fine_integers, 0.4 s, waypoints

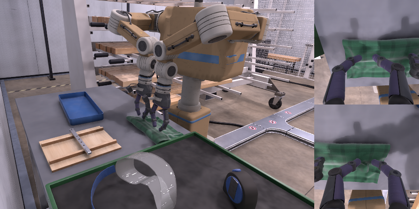R 321 -30 47, 9 -2 -100, -16 -99 1, 25, tips 0 -22 145, 0 19 146. L 344 104 47, 9 -2 -100, -16 -99 0, 25, tips 0 22 145, 0 -19 146. Base. Camera 904 653 459, -66 -66 -37, -72 69 5
32134,-3017,4702,31143,-2521,1465,2483,0,-2209,14514,0,1934,14568,34440,10361,4694,31207,-2472,1482,2467,0,2214,14549,0,-1913,14555,0,0,0

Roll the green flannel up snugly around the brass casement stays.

32393,-3052,3664,31158,-2514,1547,3068,0,-2404,14623,0,2347,14642,34694,10371,3663,31185,-2465,1543,2992,0,2396,14584,0,-2239,14667,0,-5,-15
